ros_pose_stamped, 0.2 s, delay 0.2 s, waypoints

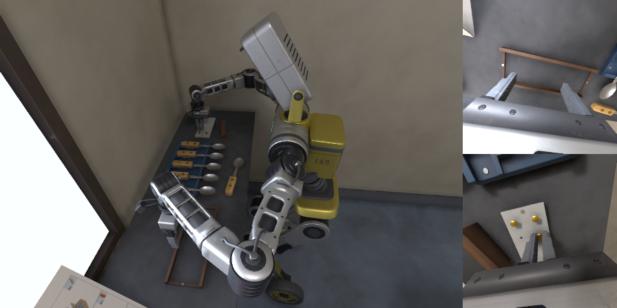R 522 -293 35, 0 0 -100, 99 12 0, 10. L 344 370 122, 0 0 -100, 11 -99 0, 90. Base. Camera 68 722 792, 20 -72 -66, -97 -24 -3
right_pose: {position: {x: 0.5221, y: -0.2928, z: 0.0346}, orientation: {x: 0.663, y: 0.748, z: -0.001, w: 0.000}}
right_gripper: {position: 0.0104}
left_pose: {position: {x: 0.3439, y: 0.3700, z: 0.1224}, orientation: {x: -0.998, y: -0.057, z: 0.002, w: 0.002}}
left_gripper: {position: 0.0898}
base: {forward: 0.0000, left: 0.0000, turn_left: 0.000}

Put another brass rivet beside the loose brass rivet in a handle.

right_pose: {position: {x: 0.5225, y: -0.2836, z: 0.0642}, orientation: {x: 0.661, y: 0.750, z: 0.002, w: -0.001}}
right_gripper: {position: 0.0004}
left_pose: {position: {x: 0.3439, y: 0.3695, z: 0.1221}, orientation: {x: -0.998, y: -0.056, z: 0.000, w: 0.001}}
base: {forward: 0.0001, left: 0.0000, turn_left: 0.000}
